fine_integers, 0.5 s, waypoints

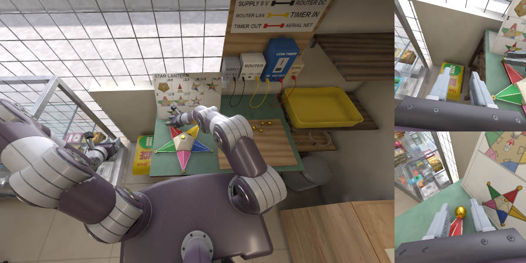R 599 81 46, 44 65 -62, 83 -55 1, 41. L 418 345 200, 78 -7 -62, -9 -100 0, 40. Base. Camera 10 -9 886, 50 -8 -86, -16 -99 0
59929,8063,4633,-22084,-11946,-10849,4077,41832,34506,20011,27881,-1251,13441,3977,0,0,0

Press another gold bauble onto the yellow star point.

55021,-10146,8407,-23288,-10593,-11144,4077,41811,34457,20032,27895,-1256,13442,3977,0,-1,-2
